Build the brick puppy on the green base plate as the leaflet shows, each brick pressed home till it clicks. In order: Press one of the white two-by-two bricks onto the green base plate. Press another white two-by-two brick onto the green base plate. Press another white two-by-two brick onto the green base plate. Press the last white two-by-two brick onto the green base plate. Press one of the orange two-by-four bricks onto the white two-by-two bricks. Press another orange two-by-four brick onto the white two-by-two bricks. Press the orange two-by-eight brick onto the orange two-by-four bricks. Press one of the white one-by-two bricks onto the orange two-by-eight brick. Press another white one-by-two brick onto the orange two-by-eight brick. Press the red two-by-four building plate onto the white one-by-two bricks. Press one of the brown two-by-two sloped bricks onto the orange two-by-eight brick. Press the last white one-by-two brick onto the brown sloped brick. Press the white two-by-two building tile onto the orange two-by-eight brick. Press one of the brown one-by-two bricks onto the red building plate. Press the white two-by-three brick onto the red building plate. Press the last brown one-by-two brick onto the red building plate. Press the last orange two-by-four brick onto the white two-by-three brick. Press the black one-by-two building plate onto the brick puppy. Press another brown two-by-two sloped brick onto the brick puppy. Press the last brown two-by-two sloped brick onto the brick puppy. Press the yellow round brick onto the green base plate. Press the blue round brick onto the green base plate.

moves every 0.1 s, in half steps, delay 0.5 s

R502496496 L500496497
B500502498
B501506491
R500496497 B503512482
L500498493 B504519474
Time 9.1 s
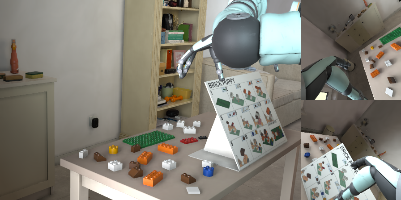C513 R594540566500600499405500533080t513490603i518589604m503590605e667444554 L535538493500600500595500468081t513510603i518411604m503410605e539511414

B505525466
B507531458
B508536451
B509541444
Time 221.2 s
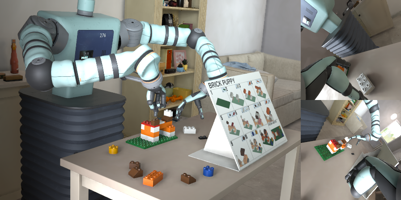C513 R508578544500600500556500583000t518537567i514540605m505537562e427546516 L546602631500600500600500508081t513511603i518411604m504410605e552526693

L498538501t500488500i500511500m500512500
L498526501t500487500i500511500m500512500
L497510500t500493500i500510500m500511500
L497500500t500495500i500504500m500505500
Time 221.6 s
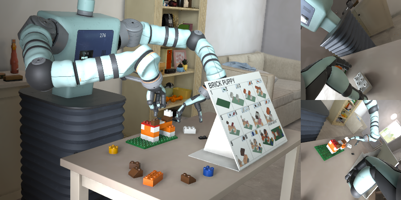C513 R508578544500600500556500583000t518537567i514540605m505537562e427546516 L546607632500600500600500508073t513504604i517419606m504418605e552528692

Lt500493499i500503499m500501499
Lt501477496i500511498m500505498
Lt503465490i500521495m500510497
Lt503463488i499524494m500513497
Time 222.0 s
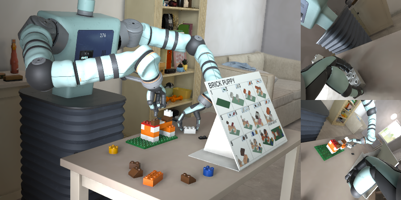C513 R509578544500600500556500583000t518537567i514540605m505537562e427546516 L546615632500600500600500508046t513490605i517432606m504432605e552533691

Lt503463487i499526493m500515496
hold
L498494501
L496482501e502486496
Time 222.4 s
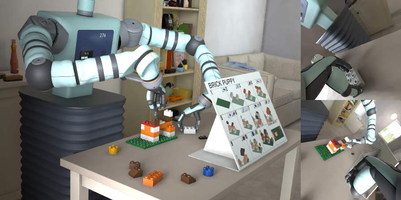C513 R508578544500600500556500583000t518537567i514540605m505537562e427546516 L546615632500600500600500508043t513488604i518433605m504433605e552534690

L490464500t503466489i500524494m501514497
L482444495500498500500t503469491i500522495m500513497
L476428490501492502500t502471492i500520496m500512498
L469414480501486502500t502474494i500518497m500511498
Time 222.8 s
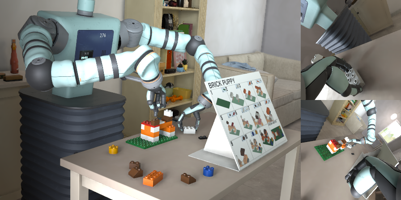C513 R508578544500600500556500583000t518537567i514540605m505537562e427546516 L546615632500600500600500508041t513487604i517433605m503433605e552534690

L461404469500480500500t501476494i500517497m500510498
L453408457500474500500t501477495
L444418449501468502500t501478495i499515497m500509498e501460492
L436436440501462502500t502474494i499517497m500510498e503468480
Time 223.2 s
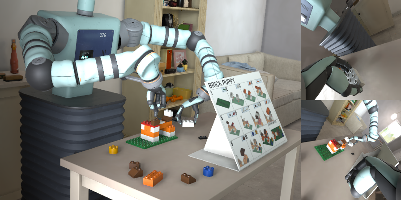C513 R509578544500600500556500583000t518537567i514540605m505537562e427546516 L543605631500600500600500509041t513487604i518433605m503433605e552528692

L427456434498460501500t502471492i499520496m501511497e505482469
L422480430498458501500t503467490i500522495m501513497e508492455
L420500431498458501500t503466489i500523494
L426516437498462501500
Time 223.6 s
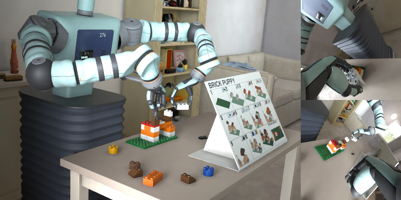C513 R508578544500600500556500583000t518537567i514540605m505537562e427546516 L534586623501600500596499526042t513488605i518434605m503433605e552519695

L435530445498468501500
L447536456498474501500t503467490i499522495
L459536470498482501500t502469491i499521495m500512497
L475532486497490500500t502471492i499519496m500511497
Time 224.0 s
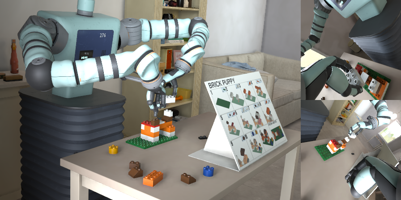C513 R508578544500600500556500583000t518537567i514540605m505537562e427546516 L519579608501600501584499555042t513488604i518434605m504433605e553513688

L488526496t502473493i499518496
L494514502t502474494i499517497m499510498
Lt502475494i499516497
L498498501m500509498
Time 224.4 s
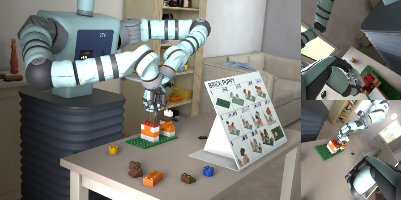C513 R508578544500600500556500583000t518537567i514540605m505537562e427546516 L506585597500600501569499572041t513488605i518434605m504433605e554514674

hold
Lt502473493i499518496m500510497
L498498501t503471492i499520496m500511497
Lt503469491m500512497
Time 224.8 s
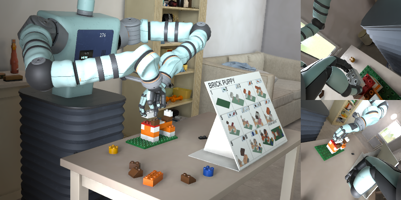C513 R508578544500600500556500583000t518537567i514540605m505537562e427546516 L503590596500600500567500574042t513488605i518434605m504433605e554518670

L498502501500498500500i500521495
L498508501
L498508501499498498500
L497508502i499520495e500500493
L498508501e499500491
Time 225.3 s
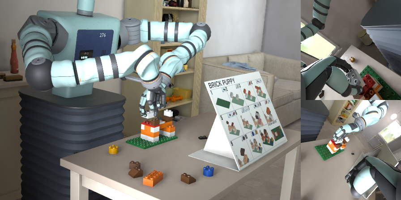C513 R508578544500600500556500583000t518537567i514540605m505537562e427546516 L503590596500600500567500574042t513488604i517434605m503433605e554518670

L500508500t502470492i499520496e499508496
L498508501
L498510501
L498508501
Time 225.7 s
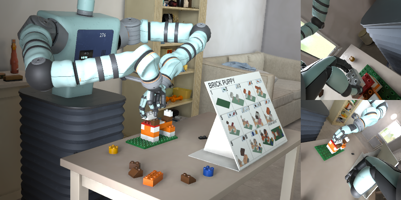C513 R508578544500600500556500583000t518537567i514540605m505537562e427546516 L503592596500600500566500575042t513488604i518434605m504433605e554519670

L498506501
L498506501t502471492i500519496m500510498
L498510501
L498512501
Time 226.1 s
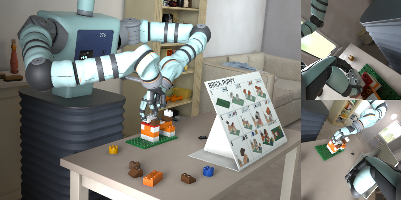C513 R508578544500600500556500583000t518537567i514540605m505537562e427546516 L504594596500600500566500575042t513488605i517434605m504433605e554520669

L498514501502498499500
L498516501t502469491i499520495m500511497
L500518503500500500500
L500522503t503467490i500521495m500511497
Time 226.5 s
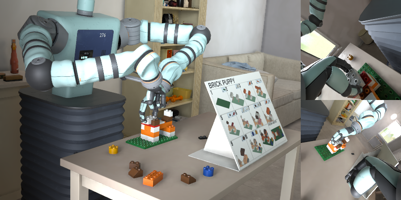C513 R508578544500600500556500583000t518537567i514540605m505537562e427546516 L504596596500600500566500575042t513488604i517434605m504433605e554522669

L501526502t504465490i500521495m500511498
L502526503t504463489i500522495
L501498502t504461488i499523494m501512498
hold
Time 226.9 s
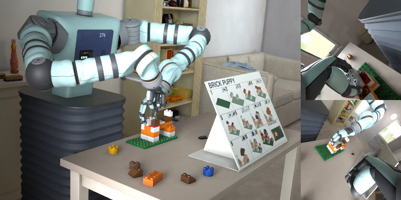C513 R508578544500600500556500583000t518537567i514540605m505537562e427546516 L503597595501600500566499575042t512488604i518435605m503434605e554522668

hold
hold
hold
R498498501
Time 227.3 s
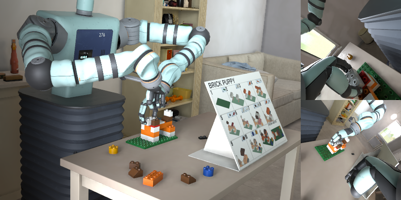C513 R508578544500600499556500583000t518537567i514540605m505537562e427546516 L503598595501600499566500575041t512489604i518436605m503435604e554523668

Ri500501500 Lt503463488i500523494m500512497
Rt500500509i499510502
Rt498489528i498527504
Rt496467537i497538502
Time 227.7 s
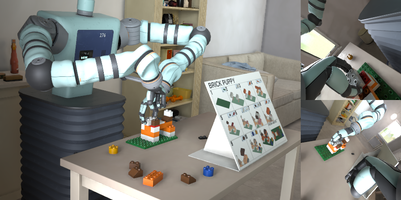C513 R508578544500600500556500583000t518537567i514540605m505537562e427546516 L503597595501600500566499575041t513489604i517435605m504434605e554522668

Rt496457528i499538499
Rt497462512i500529496
Rt499476500
Rt499489498
hold
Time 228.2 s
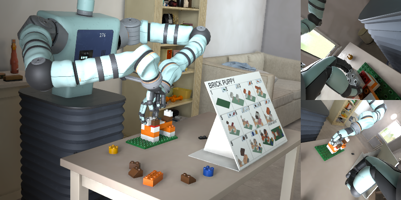C513 R508578544500600500556500583000t517535584i513553608m505537562e427546516 L503597595501600500566499575041t513489604i518435605m504434605e554522668

Lt503465490i500522495
Lt503466490i500521495m500511497
Rt500502501i500498501 Lt502473494i500516497m500509498
R495502496500508500500t500504501i500495501 L500500503t500490499i499506499m500503499
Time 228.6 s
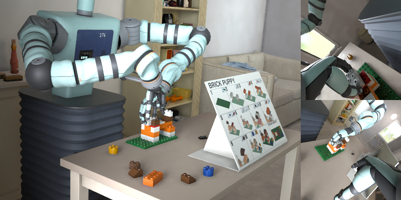C513 R508578544500600500556500583056t513493604i513586605m505537562e427546516 L503597595501600500566499575041t513488604i518435605m504434605e554522668

R488506489500520500500 L500498503t500501500i499500500m500499500
R481512484500532500500t500505501 Li499499500m500499500
R479520481500544500500 L498496501t500502500i500499500m500499500
R477526477500558500500t500503500 L497480502t500502500i500498500m500498500
R473530475500566500500t500503501i500495501 L500460503t500505500i500495500m500495500
R472534473499570498500t500499500i500499500 L515438504t500507500i500492500m500492500
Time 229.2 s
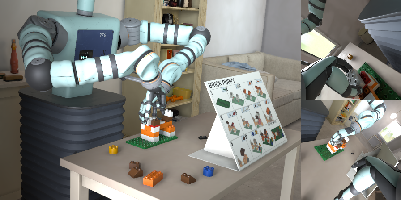C513 R508579543500600500560500580056t513492604i513584605m505537562e424546515 L504597595501600500566500575043t513489604i518434605m504433605e554522668

R472538473499570498500t500501500i500496500e450522506 L532426507t500505500i500494500m500494500
R474538477502566499500t500511502i500489501m500500498 L550440512t500502500i500497500m500497500
R478538479500560500500t500501500i500502500m501500500 L561460514501500502500
R483538483498548501500t500498499i500505499 L552476512t500499500
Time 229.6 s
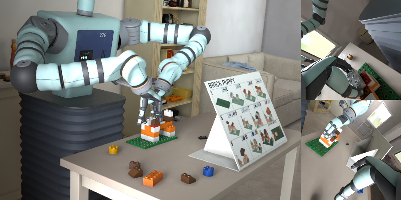C513 R504584539499600500582501558051t513496605i513582605m505537562e415548514 L504596595501600500566499575047t513492604i518432605m504432605e554521668

R486534488499536498500m500500501 L537486508
R488528489499526498500 L520492503500500500500
R490520492500516500500 L504496502
R495510496500508500500
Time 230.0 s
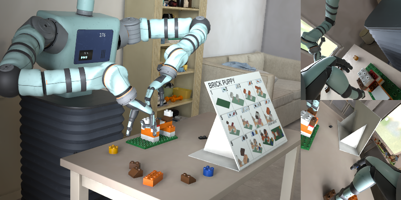C513 R498592533500600500600500509046t513498606i513577606m505537562e404552514 L511582597501600500566500575059t513497604i518425605m504425605e554512675

R497502500
hold
hold
hold
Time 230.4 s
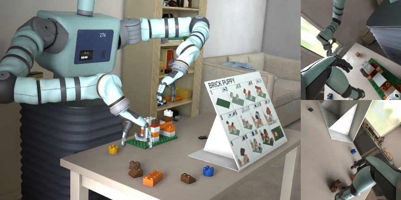C513 R495600530500600500598500479049t513497605i513581605m505537562e400557517 L520579598500600500566500575058t513496604i518425605m504425605e554511681

R500512503t500502500i500496500
R500528503t500507500i500491500
R500538503t500512500i500487500
R498544501t500511500i500487500
R498538501t500510500i500487500
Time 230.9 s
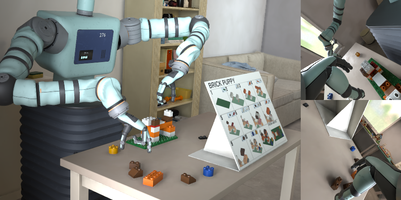C513 R494602529500600500597500476050t513496605i513582605m505537562e399558518 L520579598500600500566500575058t513496604i518425605m504425605e554511681

R498524501t500510500i500488500
R498512501498500501500t500509500i500489500
Rt500509500i500495500
Rt500509500i500495500
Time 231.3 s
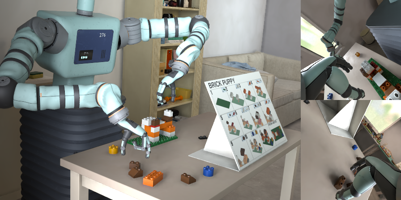C513 R494608529500600500597500476040t513502605i513574605m505537562e399561519 L519579598500600500566500575058t513496604i518425605m504425605e554511681

Rt500501499i500496499
Rt501507498i502489497m500500498
Rt501513496i503482494m500500497
Rt501515496
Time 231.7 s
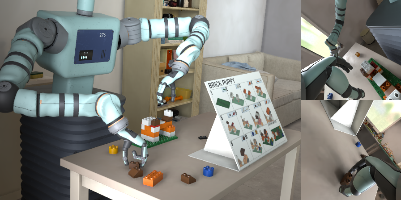C513 R494615529500600500597500476020t513515605i513558605m505537562e399564521 L519579598500600500566500575058t513496604i518425605m504425605e554511681

Rt501518496i502483495m500500497
R500494503 L500496500
R498478504500498500500m500500497 L511492492
R499460506500494500500t502518496 L527486479
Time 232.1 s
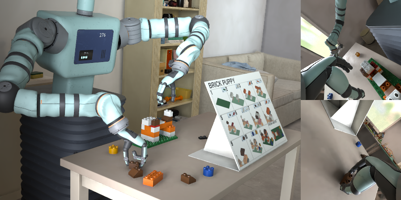C513 R494615529500600500597500476018t513516605i513557605m505537562e399564521 L519579598500600500566500575058t513496604i518425605m504425605e554511681

R501442522500486500500 L545486463
R503428539500478500500m500500498 L557490453
R504426565500468500500 L559498451
R507430590500462500500 L552504459
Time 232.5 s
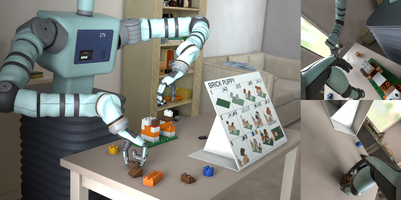C513 R494614529500600500597500476017t512517604i514555605m505537558e399564521 L520579598500600500566500575058t513496604i518425605m504425605e554511681

R507442605501458502500m500500498 L538506471e500514468
R509452611501456502500 L526506482e499508474
R510460615502456499500 L513504491
R509468618502456499500
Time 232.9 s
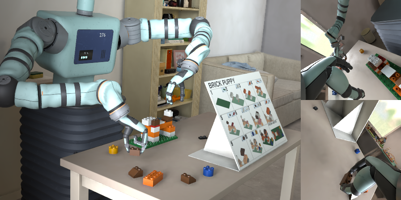C513 R495603534500600499599500486017t512517604i514555605m505537556e400559518 L529577590500600500566500575058t513496604i518425605m504425605e554513676

R509476618503456500500
R509482618500456500500
R510488612500456500500
R508496602503458500500e572516540
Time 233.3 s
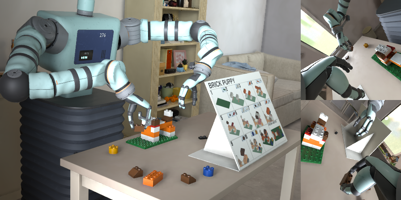C513 R497590555500600499599501517017t512517604i514555605m505537554e410555516 L538578583500600501566500575058t513496604i518425605m504425605e554516669

R507504583502464499500e554520538
R505512563502470499500e537516532
R501518536502480499500e516516523
R498522514500488500500t503517496m500501499e499518513
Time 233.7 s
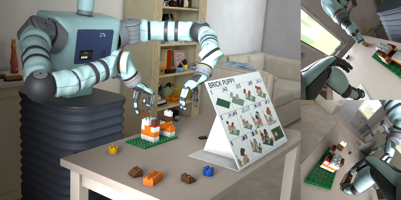C513 R499585581500600499588500548017t512517604i514555605m505537554e427555520 L539579583500600500566500575058t513496604i518425605m504425605e554517669

R498514504
hold
R497498500
hold
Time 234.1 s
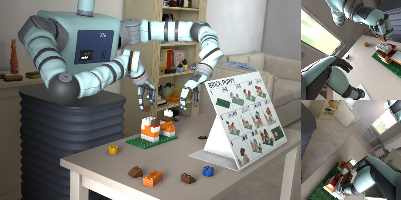C513 R501587600500600500571500571017t512517604i514555605m505537554e440558528 L539579583500600500566500575058t513496604i518425605m504425605e554517669

hold
R497498500
R495498496499498498500
R495500496
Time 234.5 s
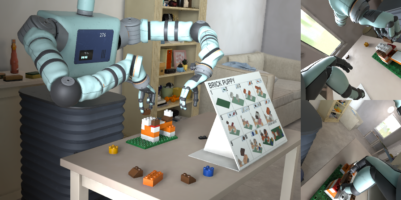C513 R501590602500600500567500574017t514517604i514555605m505538553e440560530 L539579583500600500566500575058t513496604i518425605m504425605e554517669

R497506500
R498508501
R498508501
R497508500
R499508498
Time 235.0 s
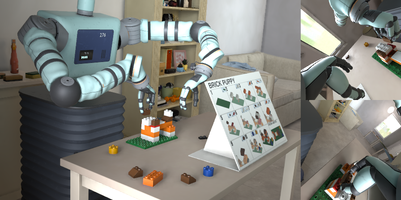C513 R501590601500600500566500575017t514517604i514555605m505538553e440560530 L539579583500600500566500575058t513496604i518425605m504425605e554517669

R500508497
R500508500
R498506501
R498502501
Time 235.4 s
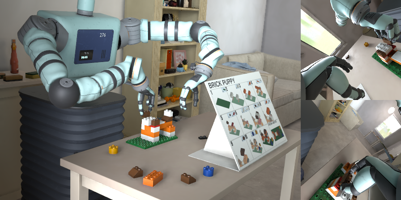C513 R501592601501600499566500575017t514517604i514555605m505538553e439562530 L539579583500600500566500575058t513496604i518425605m504425605e554517669

hold
hold
R497498500
hold
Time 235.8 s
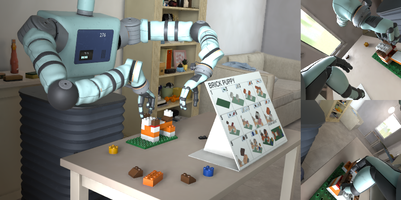C513 R501595601500600500566500575017t514517604i514555605m505538553e438563531 L539579583500600500566500575058t513496604i518425605m504425605e554517669

R497500500500498500500
R498502501
R498502501
R498502501
R498504501
R496504501
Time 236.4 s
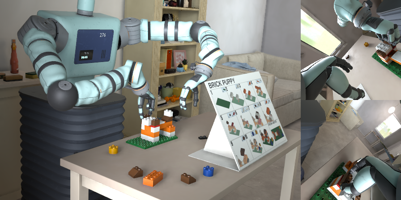C513 R501596601501600500566500575017t514517604i514555605m505538553e438564531 L539579583500600500566500575058t513496604i518425605m504425605e554517669

R496504501
R498506501
hold
R497504500
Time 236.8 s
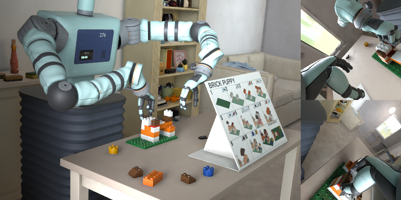C513 R501597601500600500565500576017t514517604i514555605m505538553e438564531 L539579583500600500566500575058t513496604i518425605m504425605e554517669

R497506500
R498508501
hold
R497498500
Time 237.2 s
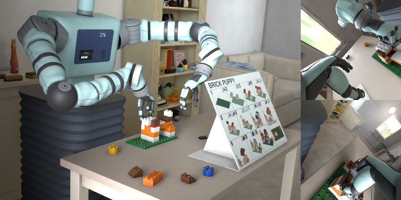C513 R501597601501600500566500576017t514517604i513555605m505538553e437565531 L539579583500600500566500575058t513496604i518425605m504425605e554517669

hold
hold
hold
hold
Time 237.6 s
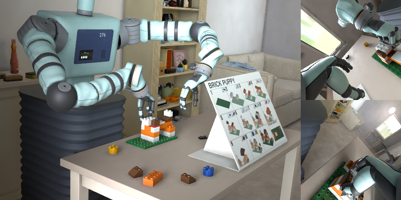C513 R501598601501600500565500576017t514516604i513555605m505538553e437565531 L539579583500600500566500575058t513496604i518425605m504425605e554517669

hold
R497496500t500513497i501487496
R497494500t500505499i500496499
Rt500499500i500501500
R498492501t501499500
R497480502t501498500i501502500
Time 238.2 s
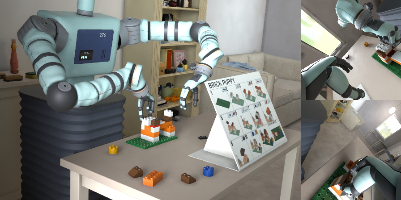C513 R501597601501600500565500576017t514517604i513555605m505538553e437564531 L539579583500600500566500575058t513496604i518425605m504425605e554517669

R497468500t500498500i500502500
R500462483t500495500i500507500m500500501
R500460468t499495500i499509500m500499505
R500472458t499498500i500508500
R502486454i500505500m500500505
